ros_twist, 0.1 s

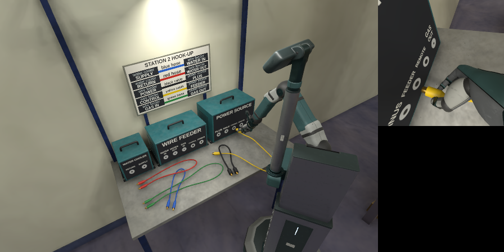R 401 474 939, -9 80 -59, 62 -43 -66, 9, tips 16 29 124, 15 62 126, 6 45 62. Base. Camera -875 186 1977, 69 40 -59, 44 -89 -10

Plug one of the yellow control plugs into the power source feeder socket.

twist: {linear: {x: 0.030, y: 0.040, z: -0.030}, angular: {x: 0.00, y: 0.10, z: -0.22}}
gripper: {position: 0.000}
thumb: {thumb_x: 0.000, thumb_y: 0.000, thumb_z: 0.000}
index: {index_x: 0.000, index_y: 0.000, index_z: 0.000}
middle: {middle_x: 0.000, middle_y: 0.000, middle_z: 0.000}
cmd_vel: {linear: {x: 0.000, y: 0.000}, angular: {z: 0.00}}
